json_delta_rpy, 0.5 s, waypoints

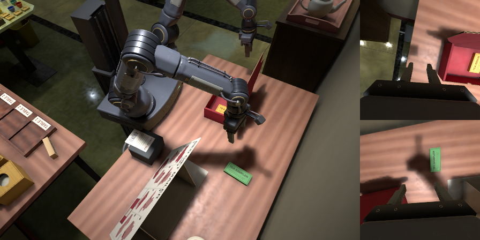R 532 -173 180, 14 -1 -99, -25 -97 -3, 76. L 464 319 162, 17 -1 -98, -5 -100 0, 36. Base. Camera 552 -658 955, -27 49 -83, 92 39 -7

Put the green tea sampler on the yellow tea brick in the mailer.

{"right": {"position": {"x": 2.2, "y": -0.3, "z": -1.2}, "rotation": {"roll": 0.0, "pitch": 0.2, "yaw": 0.0}}, "left": {"position": {"x": 2.2, "y": -0.2, "z": -1.0}, "rotation": {"roll": 0.0, "pitch": 0.2, "yaw": 0.0}}, "base": {"forward": 38.3, "left": -1.6, "turn_left": 1.5}}
